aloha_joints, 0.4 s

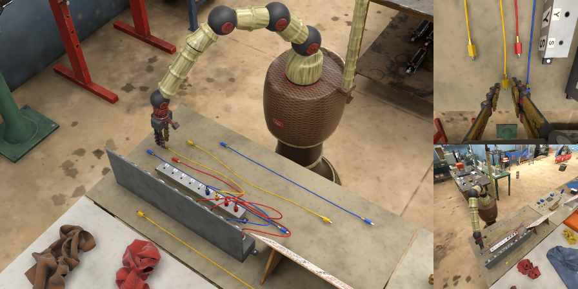R joints 25 41 25 75 -9 35 63, 636 -315 53, 1 -10 -99, 99 15 0, 28. Torso joints 277. Base. Camera 1509 977 1792, -44 -48 -76, -69 73 -6
[0.444, 0.722, 0.428, 1.315, -0.152, 0.618, 1.094, 0.21, 0.277, 0.000, 0.000, 0.000]

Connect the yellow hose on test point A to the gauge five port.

[0.436, 0.748, 0.451, 1.314, -0.149, 0.569, 1.105, 0.21, 0.277, 0.000, 0.000, 0.000]
